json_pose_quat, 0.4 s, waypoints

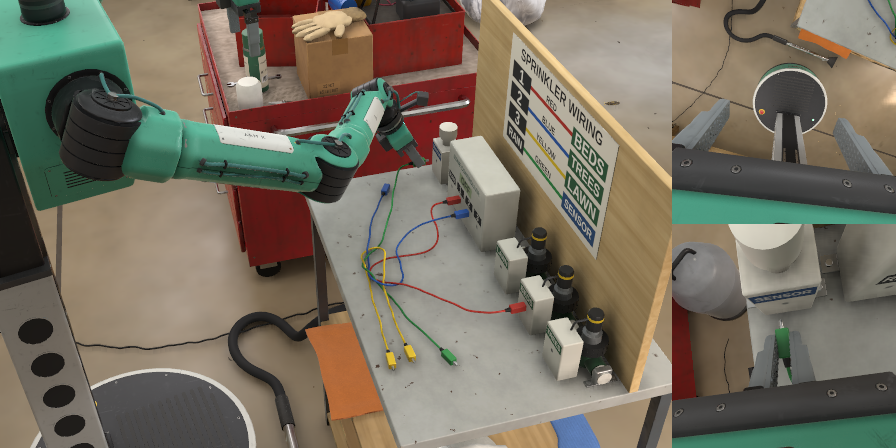R 772 7 57, 50 -9 -86, -17 -99 1, 13. L 430 124 391, 0 0 -100, 0 -100 0, 110. Base. Camera -29 -1411 1167, 30 72 -62, 91 -41 -4
{"right": {"position": [0.772, 0.007, 0.057], "rotation": [0.025, 0.962, -0.080, 0.261], "gripper": 0.013}, "left": {"position": [0.430, 0.124, 0.391], "rotation": [0.000, -1.000, 0.000, 0.001], "gripper": 0.110}, "base": [0.000, 0.000, 0.000]}

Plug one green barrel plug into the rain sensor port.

{"right": {"position": [0.771, 0.005, 0.056], "gripper": 0.000}, "left": {"rotation": [0.001, -1.000, 0.000, 0.002]}}
